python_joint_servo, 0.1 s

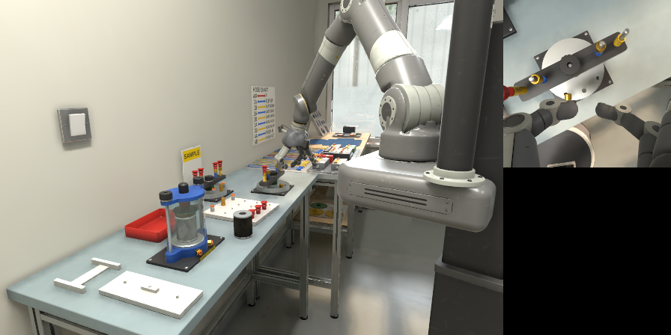R joints 40 37 13 105 -11 24 66, 615 -282 957, 32 -6 -95, -16 -99 1, 24, tips 0 -25 158, 30 124 158, 0 22 160, -30 124 157. Torso joints 827. Base. Camera -173 772 1257, 67 -71 -22, -73 -69 -3
arm.servo_j([0.695, 0.646, 0.225, 1.832, -0.184, 0.424, 1.156])
arm.gripper.move(0.024)
arm.move_thumb(0.000, -0.025, 0.158)
arm.move_index(0.030, 0.124, 0.158)
arm.move_middle(0.000, 0.022, 0.160)
arm.move_ring(-0.030, 0.124, 0.157)
torso.move(0.827)
base.move(0.000, 0.000, 0.000)

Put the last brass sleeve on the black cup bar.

arm.servo_j([0.731, 0.662, 0.272, 1.859, -0.168, 0.362, 1.117])
